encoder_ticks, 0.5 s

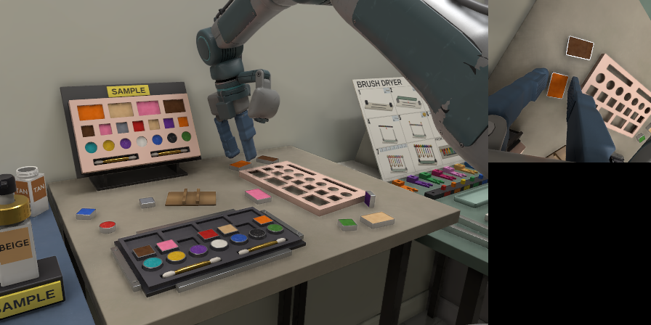R joints 31 52 60 -16 72 -111, 590 -416 35, -19 -19 -96, -98 9 18, 37. Torso joints 121. Base. Camera 132 315 291, 51 -80 -31, -84 -55 2
2403,2644,2732,1864,2866,782,37,121,0,0,2048

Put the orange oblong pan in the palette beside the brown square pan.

2404,2656,2733,1862,2853,779,37,121,0,0,2048
